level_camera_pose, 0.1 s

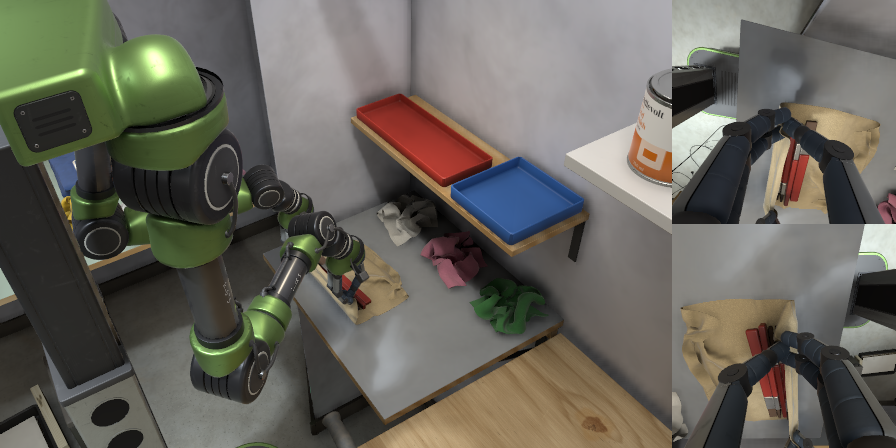R -42 1042 997, 0 100 -1, -83 0 -56, 0, tips 0 -2 145, 12 5 148, -12 1 146. L -156 1046 1158, 0 100 0, 80 0 59, 0, tips 0 6 146, 12 -1 147, -12 -3 147. Base. Camera 1997, -4 64 77, 100 7 0
R490761499500600499417500444000t500500500i500500500m500500500 L461761540500600500580500559000t500500500i500500500m500500500 B500500500

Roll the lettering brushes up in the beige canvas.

R490761499500600499417500444001t500521487i500481490m500486492 L461761539t500477487i500518490m500519490
